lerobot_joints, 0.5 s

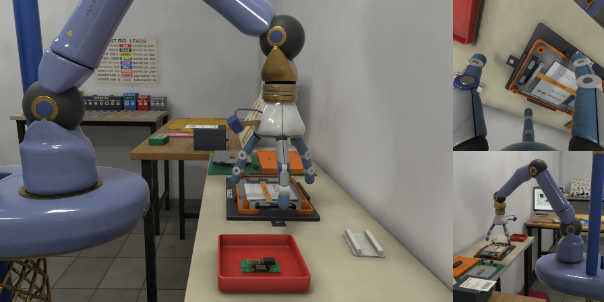R joints -7 25 -25 104 13 53 -113, 497 -101 859, 1 0 -100, 1 100 0, 142, tips 0 -82 147, 71 41 147, -71 41 147. Torso joints 425. Base. Camera 398 -673 1047, 1 98 -22, 100 -1 1
{"j1.pos": -6.9, "j2.pos": 25.4, "j3.pos": -25.0, "j4.pos": 104.2, "j5.pos": 13.1, "j6.pos": 52.9, "j7.pos": -113.4, "grip.pos": 100, "thumb_x.pos": 0.0, "thumb_y.pos": -82.1, "thumb_z.pos": 146.8, "index_x.pos": 71.3, "index_y.pos": 41.0, "index_z.pos": 147.0, "middle_x.pos": -70.9, "middle_y.pos": 40.7, "middle_z.pos": 146.7, "t1.pos": 425.3, "forward.pos": 0.0, "left.pos": 0.0, "turn_left.pos": 0.0}

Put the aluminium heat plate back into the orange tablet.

{"j1.pos": -17.1, "j2.pos": 23.0, "j3.pos": -27.3, "j4.pos": 108.4, "j5.pos": 13.5, "j6.pos": 51.5, "j7.pos": -91.9, "grip.pos": 79, "thumb_x.pos": 0.0, "thumb_y.pos": -64.6, "thumb_z.pos": 146.5, "index_x.pos": 54.0, "index_y.pos": 31.2, "index_z.pos": 146.9, "middle_x.pos": -53.2, "middle_y.pos": 31.0, "middle_z.pos": 146.5, "t1.pos": 425.4, "forward.pos": 0.0, "left.pos": 0.0, "turn_left.pos": 0.0}
